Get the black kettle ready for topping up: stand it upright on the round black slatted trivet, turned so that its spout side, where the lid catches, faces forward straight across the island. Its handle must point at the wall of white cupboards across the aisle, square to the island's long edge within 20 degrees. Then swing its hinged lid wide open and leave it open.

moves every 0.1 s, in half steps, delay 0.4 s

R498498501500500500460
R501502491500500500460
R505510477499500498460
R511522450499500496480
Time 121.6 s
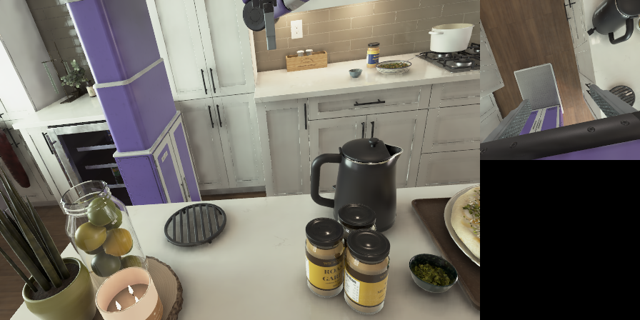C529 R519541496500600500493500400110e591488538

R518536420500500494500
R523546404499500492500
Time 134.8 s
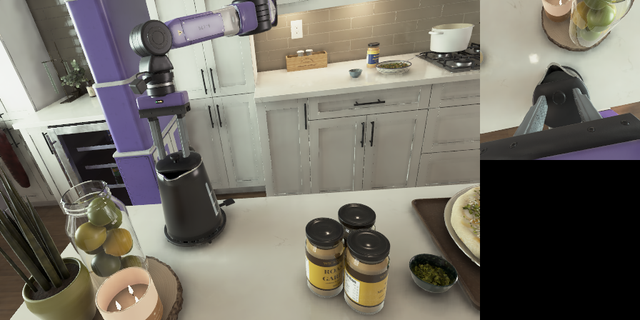C529 R448586418499599483400500507050e506518493

hold
hold
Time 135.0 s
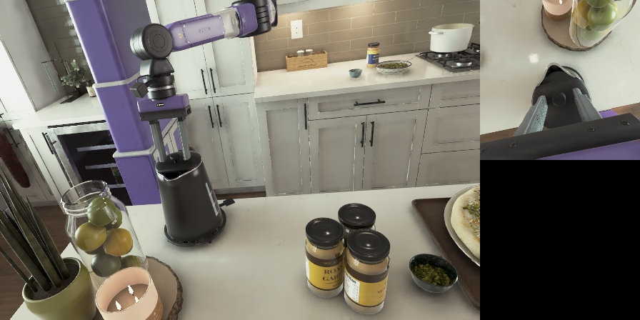C529 R448587418499599483400500507050e506519493

hold
hold
R499496503498500501497
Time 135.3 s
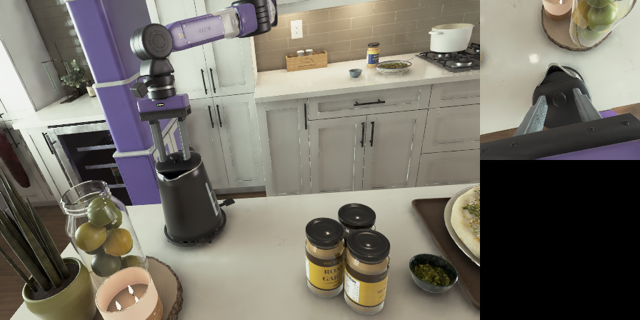C529 R448587418499599483400500507050e506519493

hold
R499492504498500501500
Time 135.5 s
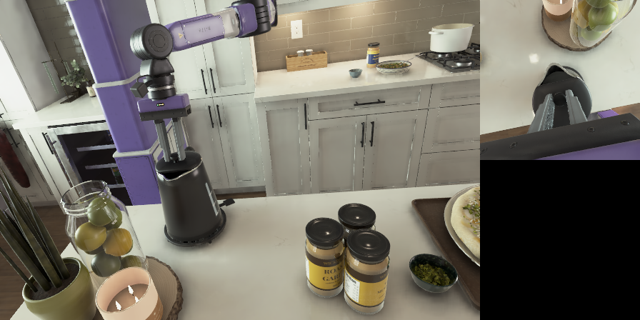C529 R448587418499599483400500507024e506519493

R500488506496500499500
R499478511492500501500
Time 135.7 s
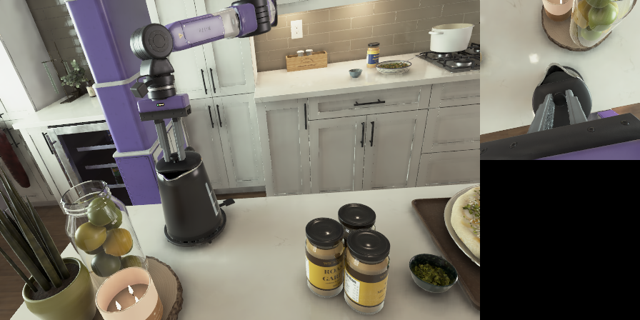C529 R448587418499599483400500507024e506519493

R499472515490500501500
R501468521487500500500
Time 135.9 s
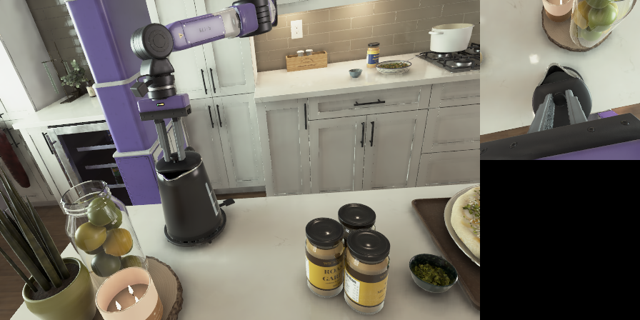C529 R448587418499598482400500507023e506519493

R500466525485500501500
R500468532484500501500
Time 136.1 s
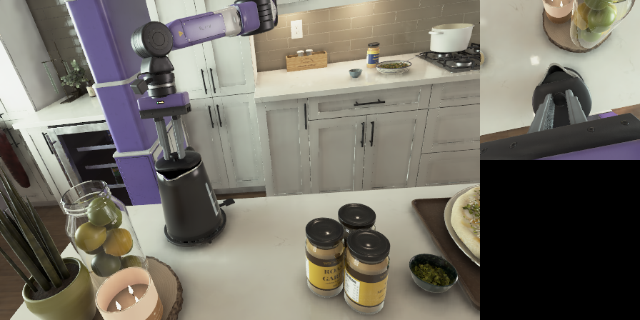C529 R448586418499598480400500507024e508518493

R501470534484500501500
R501476535486500503500
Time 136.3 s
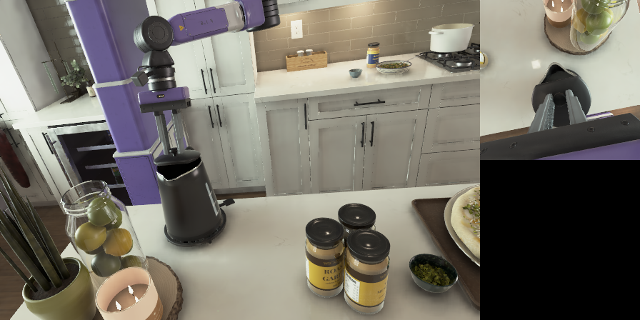C529 R448583420499597475400500506024e512516493

R500482538486500503500
R501486540485500501500
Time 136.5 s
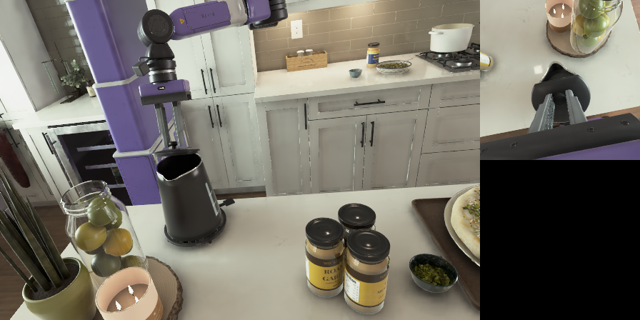C529 R449579422498595469400500506024e518513493

R501490540485502501500
R502494537488502502500
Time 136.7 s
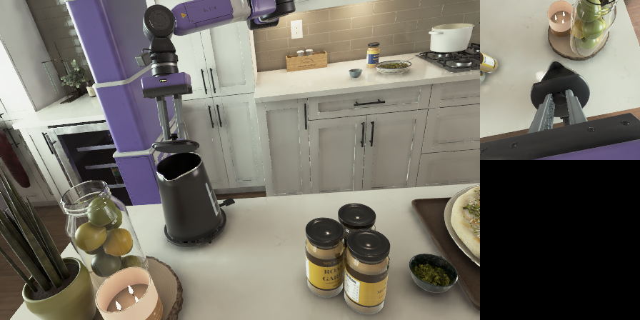C529 R449576426498593462400500506024e523509493

R500498532490500501500
R501500521494500500500
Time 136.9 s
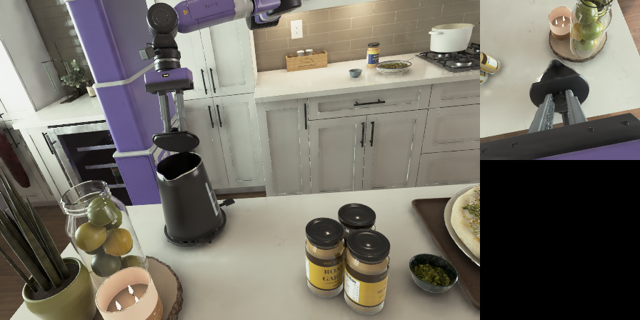C529 R449574430497590457400500506024e528507494

R500500513496500499500
R500500506
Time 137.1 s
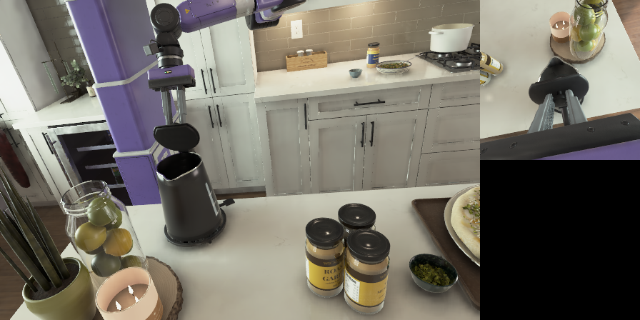C529 R449573434497587451400500507024e531505495

hold
hold
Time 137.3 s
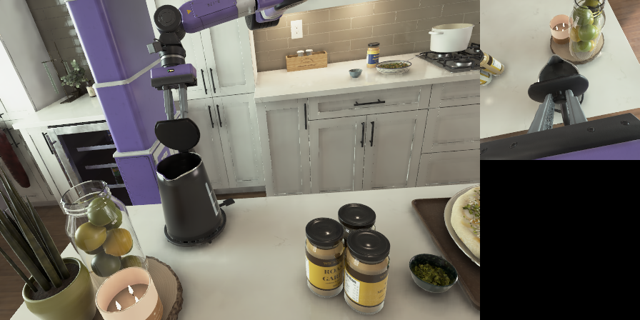C529 R450573437497585448400500506024e533504495

R499498503502500499540
R499498503502500499540
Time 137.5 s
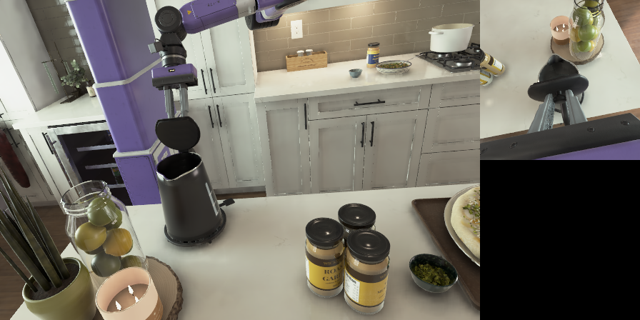C529 R450573438497584447400500506023e534504496

R498498501500500500540
R500498500500500500540
R501498502500500500522
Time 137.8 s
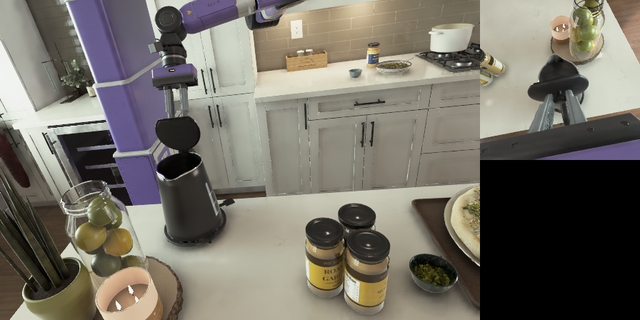C529 R450573438497585447400500506023e534504496

hold
R500492506
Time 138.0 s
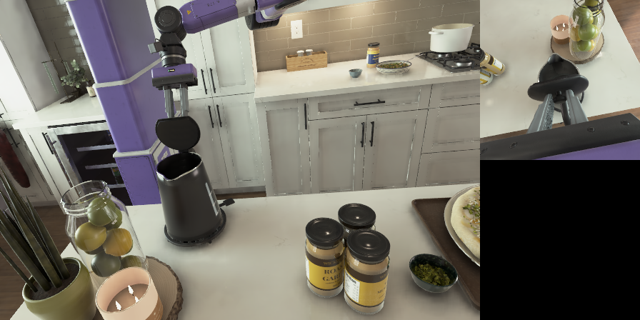C529 R450573438497585447400500506036e533504496

R500480513
R501462523
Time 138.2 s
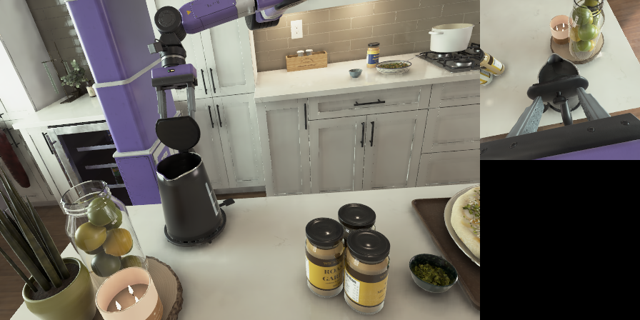C529 R449573438497585447400500506074e533504496

R503444535
R504432543
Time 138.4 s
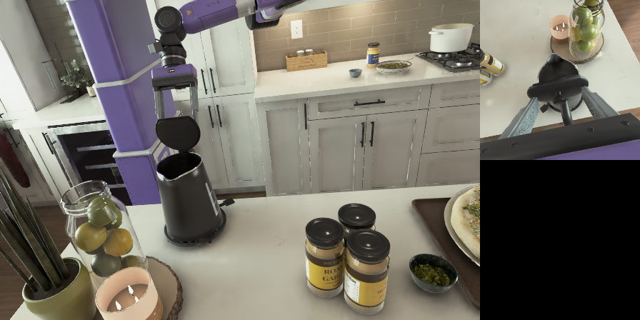C529 R449573438497585447400500506079e533504496

R501428546
R501438540
